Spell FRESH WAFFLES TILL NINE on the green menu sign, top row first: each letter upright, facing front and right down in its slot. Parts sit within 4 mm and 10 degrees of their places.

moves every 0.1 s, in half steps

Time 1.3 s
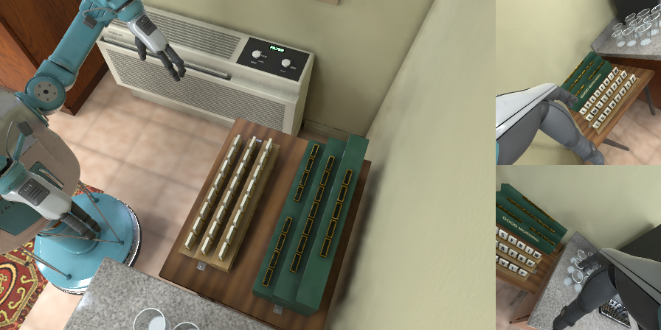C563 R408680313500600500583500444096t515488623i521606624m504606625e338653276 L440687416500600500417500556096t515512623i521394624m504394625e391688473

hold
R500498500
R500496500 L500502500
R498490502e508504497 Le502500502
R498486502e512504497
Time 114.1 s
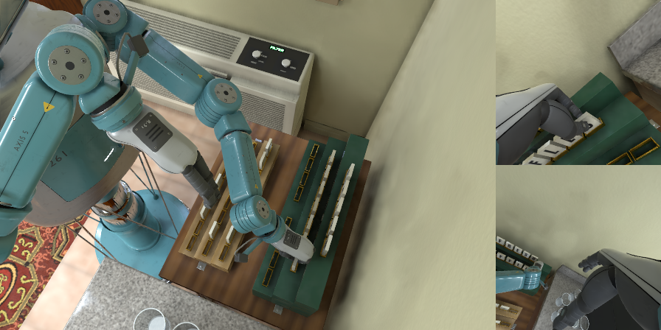C563 R472629311500600500580500440096t515488623i521606624m504606625e405620287 L525738304510599497406510531000t515463624i517445625m507456563e478685384

L500500500t502493498i501506498
L500502500t500498500i500501500
L500500500t500501500i500499500
Lt500501500i500499500
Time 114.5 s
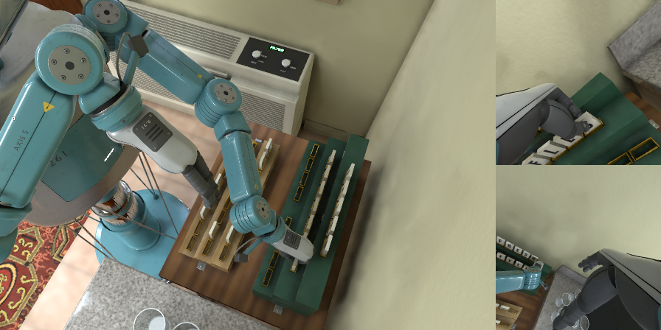C563 R472629311500600500580500440096t515488623i521606624m504606625e405620287 L525738304510599497406510531000t515464624i516444626m507456563e478685384

L500496500t500502500i500498500
L500494500t500503500i500498500
L500486500t500505500i499494500m500500502
L500478502m500501507
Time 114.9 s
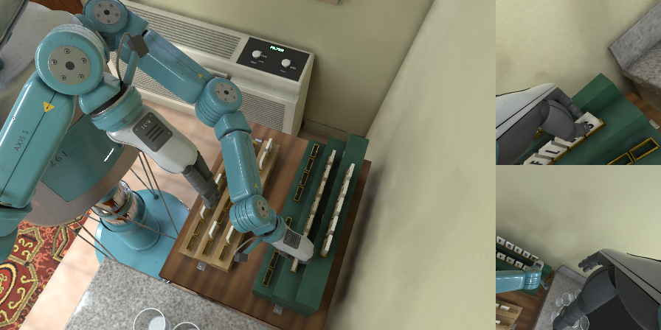C563 R472629311500600500580500440096t515488623i521606624m504606625e405620287 L525737304510599497406510531004t515467624i516441626m507456563e479684384

L499460504m500500505e514480510
L494446511m500500503e521476519
L483442535m500500502
L471448563
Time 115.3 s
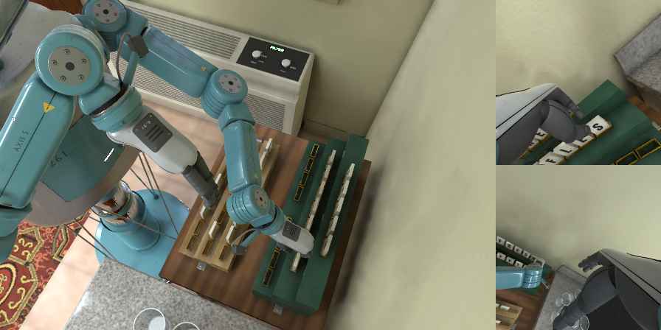C563 R472629311500600500580500440096t515488623i521606624m504606625e405620287 L524728306510599497406510531008t515470624i516437626m507456568e483681389

L460466587500500500500m500500502
L454486600m500500502
L451504604m500500502e511510605
L451514604m499500502e505506602
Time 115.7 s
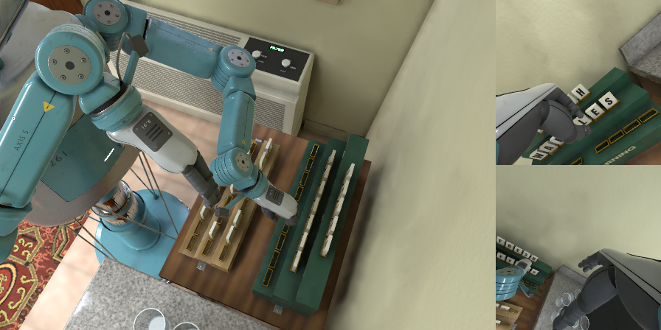C563 R472629311500600500580500440096t515488623i521606624m504606625e405620287 L515722326511599496406511531008t515470624i516437626m507457571e487682410

L451524604m499500502e497508602
L452532602m500500502e488508599
L454538600500500500500m500500502e484502597
L454544598
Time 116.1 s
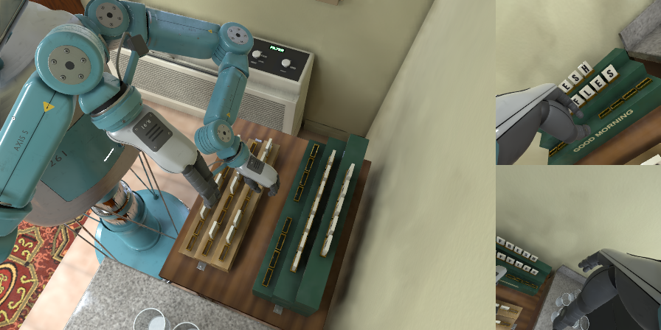C563 R472629311500600500580500440096t515488623i521606624m504606625e405620287 L506727345511599496406511531008t515470624i516437626m506457573e485683431

L453552596
L457556593
L460562587
L462570582
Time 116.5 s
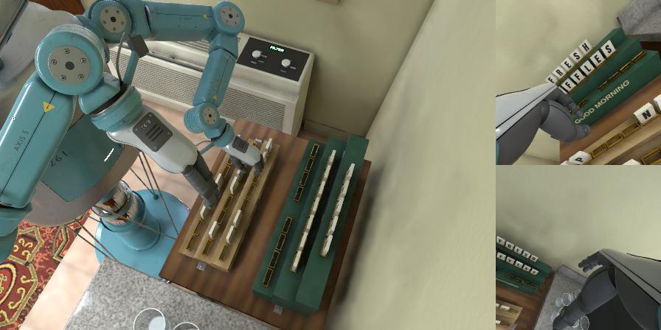C563 R472629311500600500580500440096t515488623i521606624m504606625e405620287 L496739367511599496406512531008t515470624i516437626m506457574e479683449

L464580574
L469588563500500500500
L478588544e482514515
L488582528
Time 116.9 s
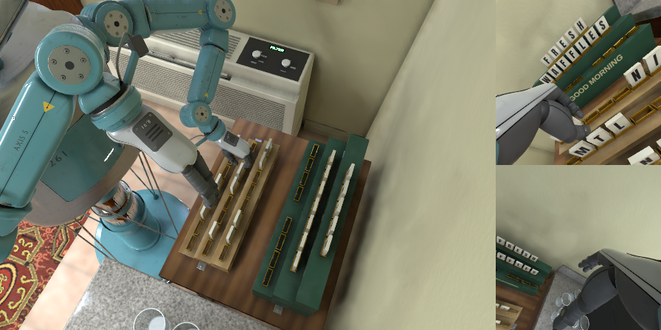C563 R472629311500600500580500440096t515488623i521606624m504606625e405620287 L489757380511599496406512531008t515470624i516437626m506457574e473684457

L494566513
L497550505
L500528500
hold
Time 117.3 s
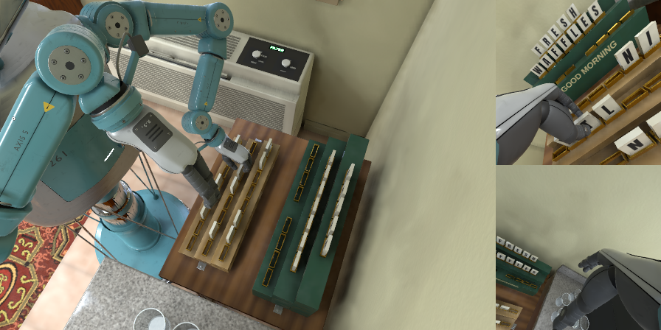C563 R472629311500600500580500440096t515488623i521606624m504606625e405620287 L488768382511599496406512531008t515470624i516437626m506457574e471688455

hold
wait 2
Lt500497500i500504500
Lt500495500i500506500
Lt500495500i500506500
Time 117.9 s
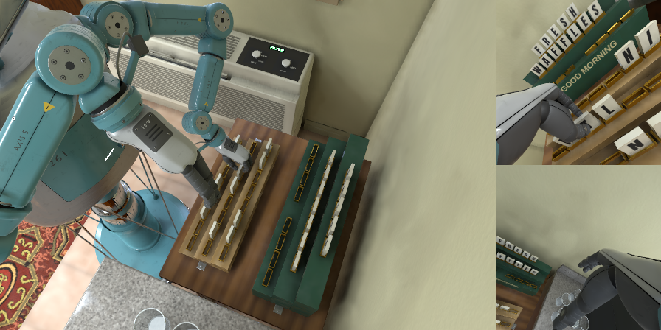C563 R472629311500600500580500440096t515488623i521606624m504606625e405620287 L488768382511599496406512531004t515468624i516440626m506457574e471688455

Lt500495500i501507500
Lt500495500i501507500
Lt500497500
Lt500496499i501506498
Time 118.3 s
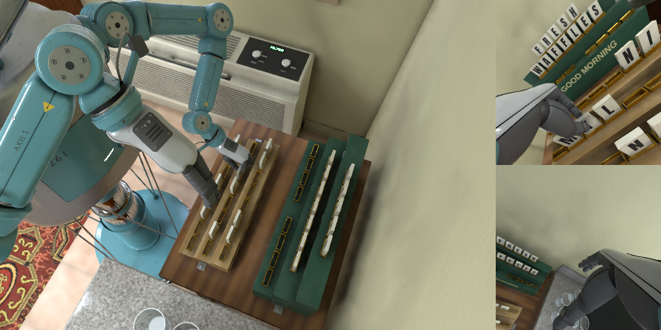C563 R472629311500600500580500440096t515488623i521606624m504606625e405620287 L489768382511599496406512531000t515464625i516445627m506457574e471688455

Lt501492497i502508497m500500497
L500498500t501487495i501510496
L500484498i501508496m500500497
L502464498t501488496i501507497m500500497
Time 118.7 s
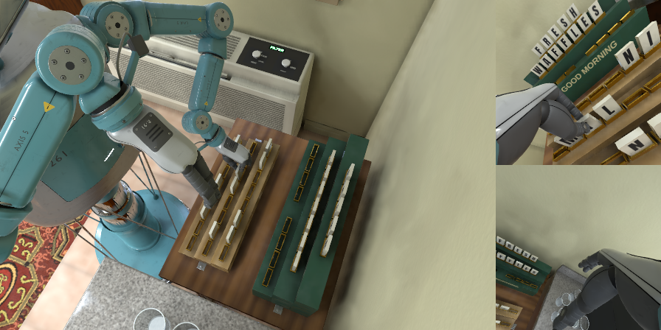C563 R472629311500600500580500440096t515488623i521606624m504606625e405620287 L488766382511599496406512531000t515466625i517449625m506457571e472688456

L506440501i501506497m500500497
L513422504
L529410508i501506497m500500497
L548406509
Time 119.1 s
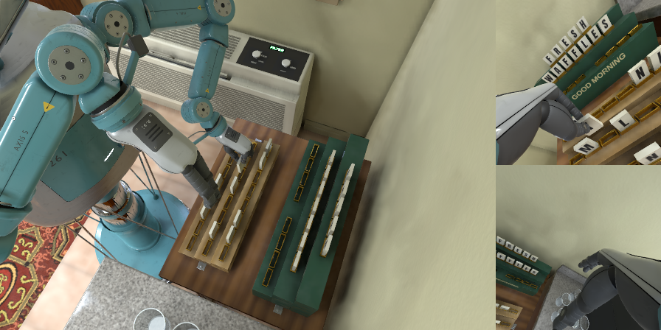C563 R472629311500600500580500440096t515488623i521606624m504606625e405620287 L492751382511599496406512531000t515466625i517449625m506457568e473679460

L569414514t502487496i501506497m500500497
L585430518
L600450520i501506497m500499497
L608468520
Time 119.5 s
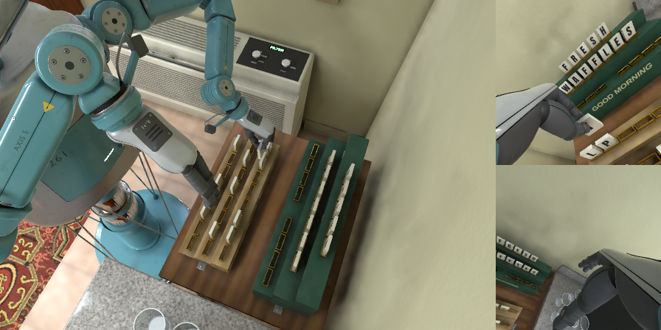C563 R472629311500600500580500440096t515488623i521606624m504606625e405620287 L506737385511599496406512531000t515466625i517449625m506457565e473667465

L612486522500500498500
L613500524
L611516524
L606528521e518514473
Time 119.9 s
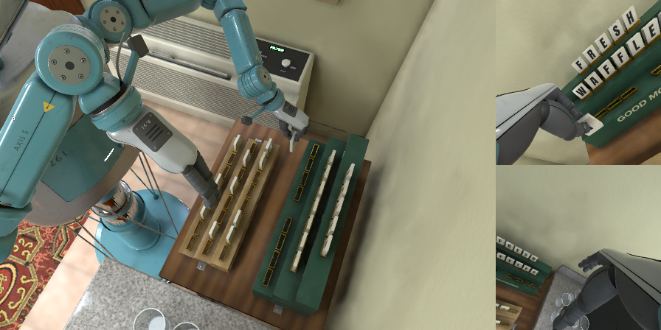C563 R472629311500600500580500440096t515488623i521606624m504606625e405620287 L529735390511599496406512531000t515466625i517449625m506456563e475667464

L585538518
L563540513
L533538507
L515532504
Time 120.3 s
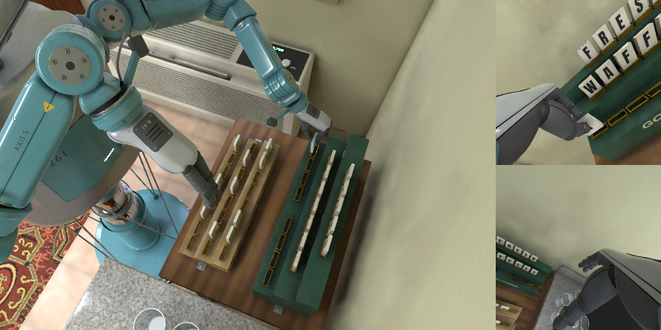C563 R472629311500600500580500440096t515488623i521606624m504606625e405620287 L546742393511599496406512531000t515466625i517449625m506456563e478671458

hold
L500508500i501505497m500499499
hold
hold
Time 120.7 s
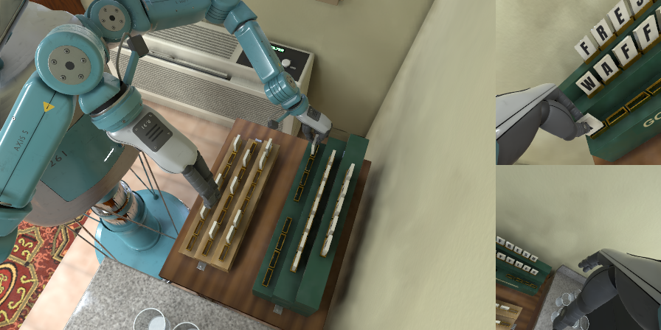C563 R472629311500600500580500440096t515488623i521606624m504606625e405620287 L547746394512599496406512531000t515466625i517449625m506455562e478672457

hold
L502502500502500502500
L506504497503500508500
L509506495503500510500
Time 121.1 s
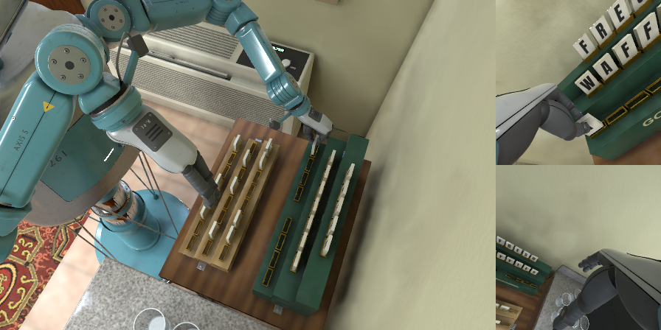C563 R472629311500600500580500440096t515488623i521606624m504606625e405620287 L547746393508600497405509531000t515466625i517449625m506455562e479672456

L507508495503500508500
L502510498
L500510500
L500512502t503486496i501505498
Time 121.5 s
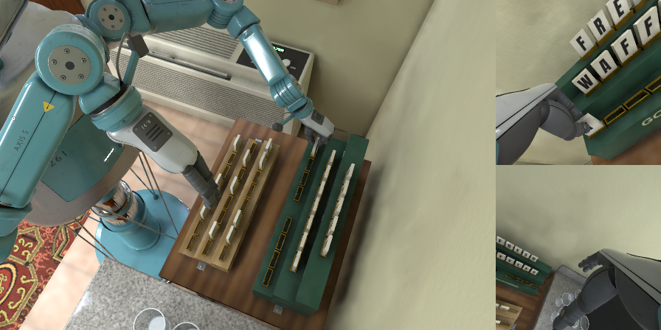C563 R472629311500600500580500440096t515488623i521606624m504606625e405620287 L548748393506600499405506532000t515466625i517449625m506455562e480673454

L500512500
L500510498
L500506500
hold
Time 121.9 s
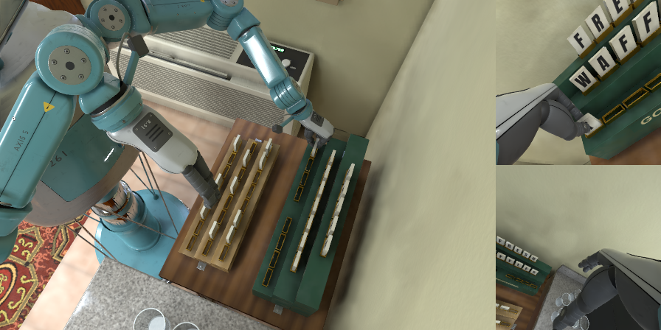C563 R472629311500600500580500440096t515488623i521606624m504606625e405620287 L548750393506600499405506532000t516466625i517449626m506455562e480674454

hold
L500500500
Lt502488496i500502499
L500502500t501494499
Lt500501500i500499500
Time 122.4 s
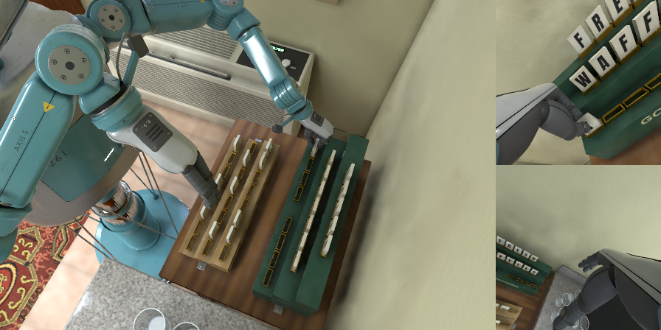C563 R472629311500600500580500440096t515488623i521606624m504606625e405620287 L548750393506600499405506532000t516466625i517448626m506455562e480674454

hold
Lt500501500i500498501
L500498500t500501499i499496501
L500496500t500503499i499494501
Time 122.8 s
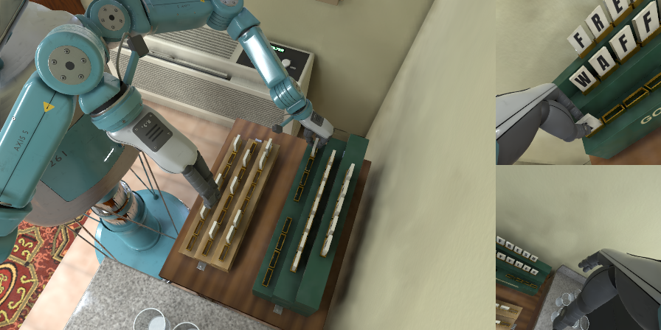C563 R472629311500600500580500440096t515488623i521606624m504606625e405620287 L548750393506600499405506532004t516469625i516447626m506455562e480674454

L500488500t500508499i498484500m500501505
L500482500t500506500i498484501m500501506
L498466500t500502500i499489500
L494448501500500498500t500497500i500500499m500502505
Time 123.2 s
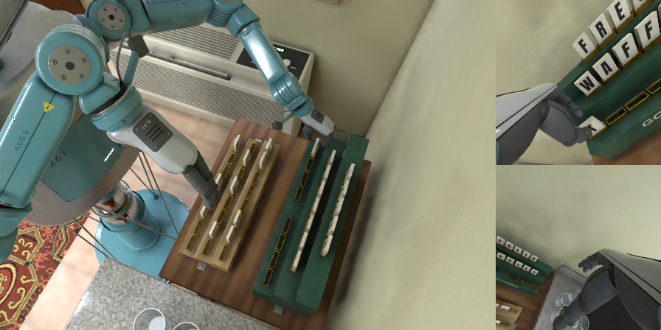C563 R472629311500600500580500440096t515488623i521606624m504606625e405620287 L547745393506600499405506531016t515475624i515433627m506456568e479672455

L473440508t500496500m500502504
L444442516498500498500t500496500m500500505
L415462525m500500502
L397486529500500498500m500499502
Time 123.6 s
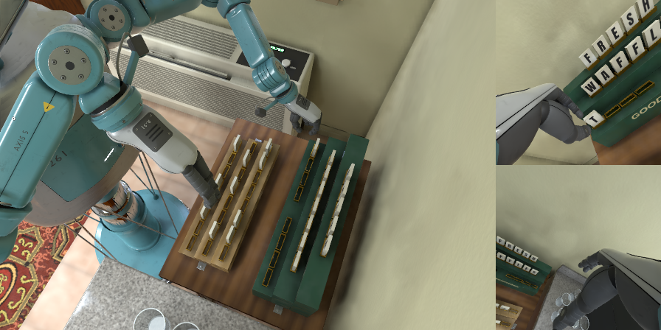C563 R472629311500600500580500440096t515488623i521606624m504606625e405620287 L534735397508600498405509531009t516471624i515436626m506457573e475664464

L392510532
L392526532500500500500
L393540530498500500500
L397548529
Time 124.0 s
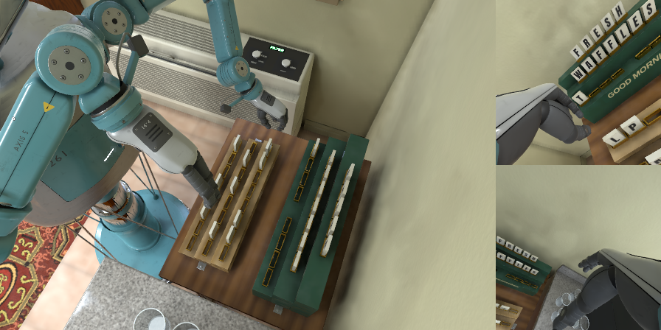C563 R472629311500600500580500440096t515488623i521606624m504606625e405620287 L512741403510599497406510531009t516471624i515436626m506456574e468657472

L401556529500500498500
L405562528500500498500
L415572525
L422582522
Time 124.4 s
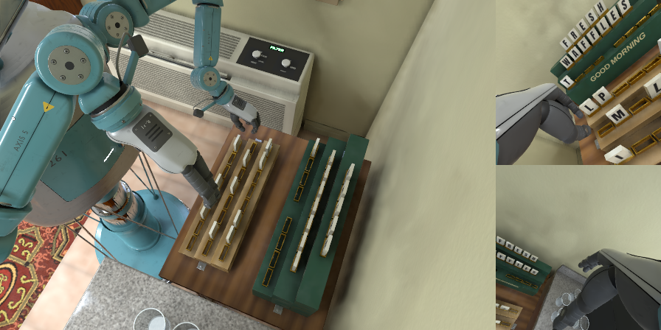C563 R472629311500600500580500440096t515488623i521606624m504606625e405620287 L493754409511599497406512531009t516471624i515436626m506456574e467660473

L440584517500500500500
L459582512
L481570507500500500500e507550479
L492556503
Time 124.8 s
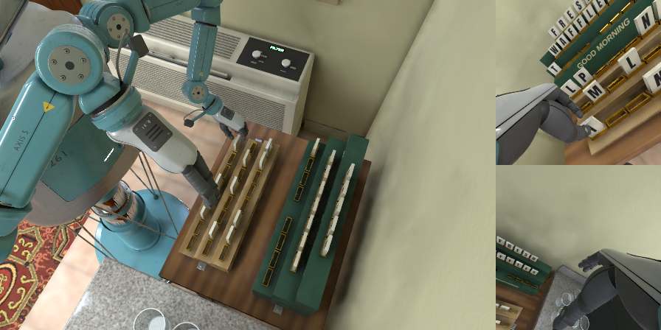C563 R472629311500600500580500440096t515488623i521606624m504606625e405620287 L485769411511599496406512531009t516471624i515436626m506456574e467671470

L500534500
hold
L500502500
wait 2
Lt499496500i500505500
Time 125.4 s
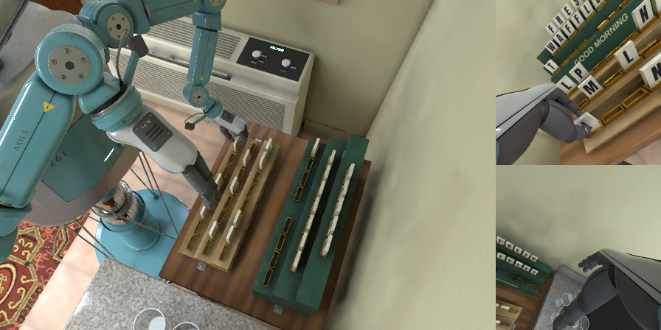C563 R472629311500600500580500440096t515488623i521606624m504606625e405620287 L485773411511599496406512531009t516471624i515436626m506456574e468675468

Li501506500
Lt500495500i501507500
Lt500495500i501507500
Lt500496500i500506500
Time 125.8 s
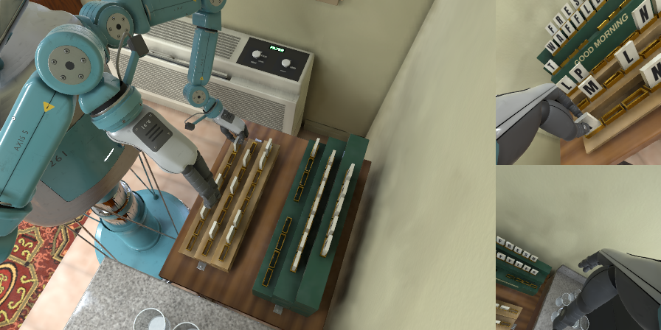C563 R472629311500600500580500440096t515488623i521606624m504606625e405620287 L485773411511599496406512531000t515465624i516443626m506456574e468675468

Lt500495500i500505499
Lt500497499i501506498
Lt501493497i502509496m500500498
Lt501489496i502512496m500500497
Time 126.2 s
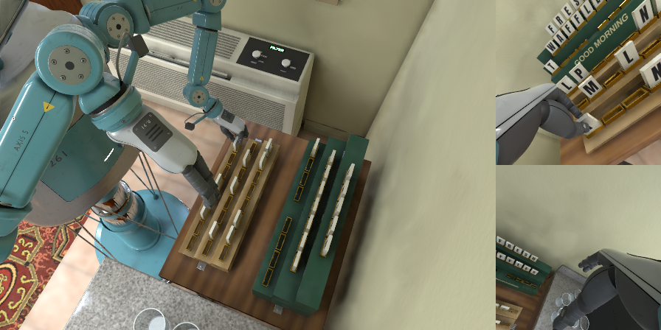C563 R472629311500600500580500440096t515488623i521606624m504606625e405620287 L485773411511599496406512531000t515465625i516446626m506456573e468674468

Lm500500497
L500496500i501510496m500500497
L500482500i502510496m500500497
L502464500m500500497
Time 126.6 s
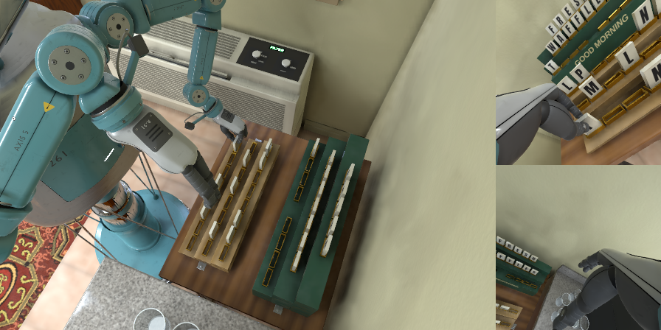C563 R472629311500600500580500440096t515488623i521606624m504606625e405620287 L485772411511599496406512531000t515464624i516446626m506456569e468673469

L506442497
L511426494m500500497
L524414486
L537412478m500500497
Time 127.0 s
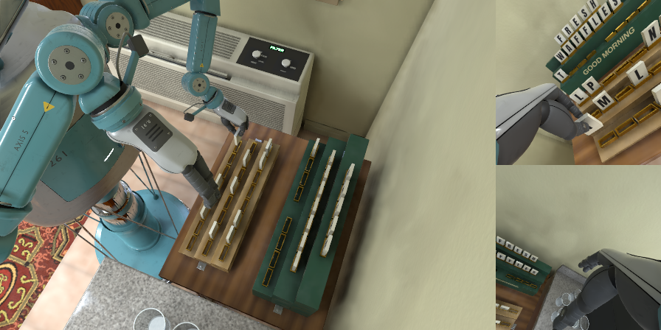C563 R472629311500600500580500440096t515488623i521606624m504606625e405620287 L488757410511599497406512531000t515464624i517446626m506456566e467663472

L554420470
L567432464
L577446460t502489496m500499498
L585460457
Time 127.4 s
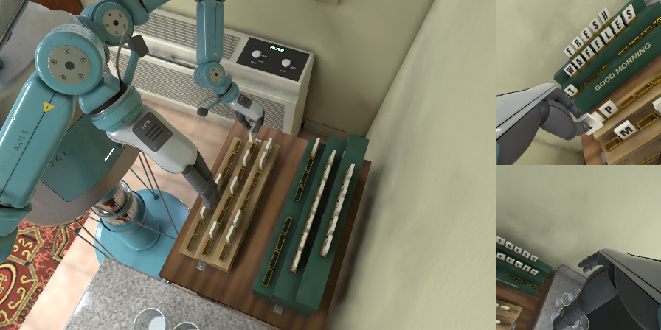C563 R472629311500600500580500440096t515488623i521606624m504606625e405620287 L501743403511599497406512531000t515464624i517446626m506456564e467657473

L588472453
L590482450
L592492450500500498500
L592502452
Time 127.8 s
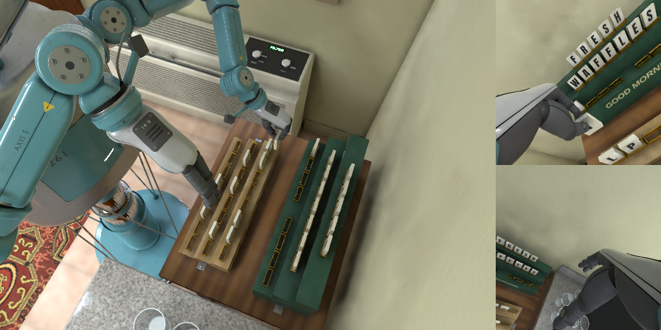C563 R472629311500600500580500440096t515488623i521606624m504606625e405620287 L520739392511599497406512531000t515464624i517446626m506455563e473664467

L590510452e536538444
L584516455
L571520461
L552524472
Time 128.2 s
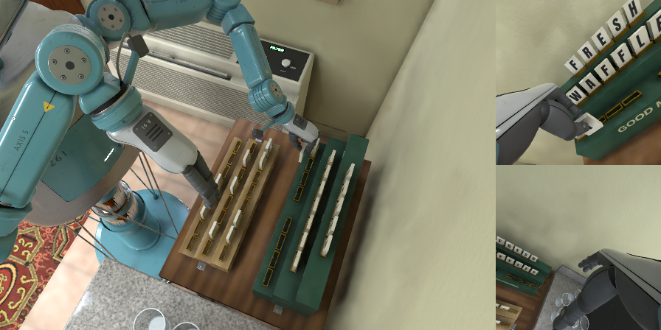C563 R472629311500600500580500440096t515488623i521606624m504606625e405620287 L537742383511599497406512531000t515464624i517446626m506455563e479672455

L530524485
L513520494
L504512499
hold
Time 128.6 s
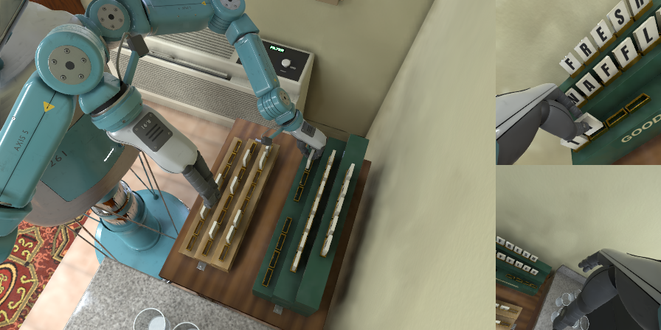C563 R472629311500600500580500440096t515488623i521606624m504606625e405620287 L542745381512599496406512531000t515464624i517446626m506455563e481675451

hold
hold
L500502500
L500506500
L500508500
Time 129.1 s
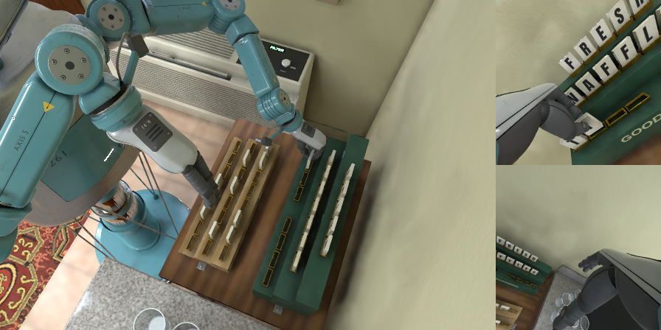C563 R472629311500600500580500440096t515488623i521606624m504606625e405620287 L542746381512599496406512531000t515464624i517446626m506455563e481675451

L500510500
L500512500
L500512500
L500512500
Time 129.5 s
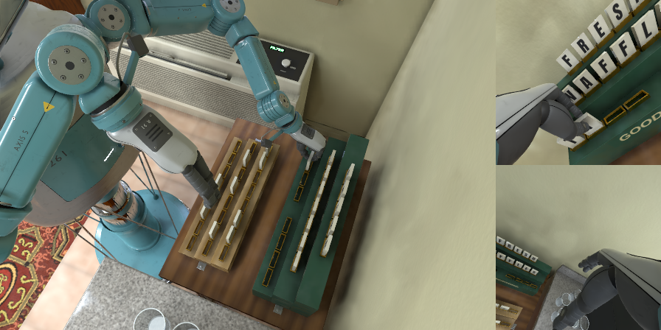C563 R472629311500600500580500440096t515488623i521606624m504606625e405620287 L542748381512599497406512531000t515464624i517446626m506455563e481676450

L500512500
L500510500
hold
hold
